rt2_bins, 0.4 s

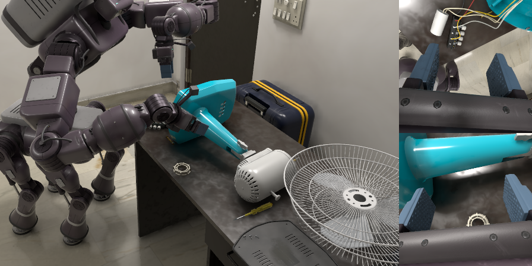R 736 -301 180, 49 66 -57, 79 -61 -2, 94. L 571 -50 234, 15 -16 -98, 18 -97 19, 66. Camera 998 -1502 893, -17 84 -52, 97 22 4

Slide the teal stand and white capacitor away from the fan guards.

0 130 147 164 87 167 130 0 112 139 78 153 147 85 109
